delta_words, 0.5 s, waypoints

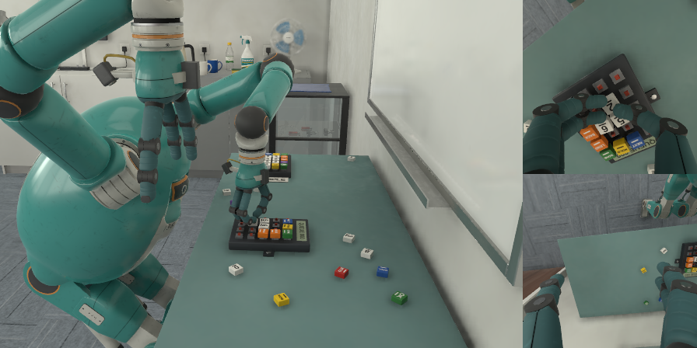R -119 195 553, 0 100 0, 12 0 99, 126, tips 0 -75 146, 12 74 147, -12 74 147. L -19 473 967, 1 100 0, 61 -1 79, 7, tips 0 13 129, 12 -11 130, -12 -12 130. Base. Camera 512, 0 35 94, 100 0 0

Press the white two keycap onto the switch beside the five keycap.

Rt500500500i500500500m500500500 L up 2 ccw 1 open 14t500508501i500491500m500494500 B500500500
